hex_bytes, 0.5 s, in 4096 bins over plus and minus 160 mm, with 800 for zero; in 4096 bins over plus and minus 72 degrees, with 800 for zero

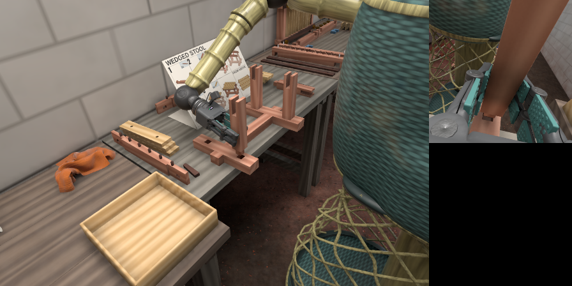R 20 516 750, 70 30 -64, -67 0 -74, 35. Base. Camera 1438, -6 59 81, 100 10 0

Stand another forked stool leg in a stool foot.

7BE80E82380A800802FFF800800800
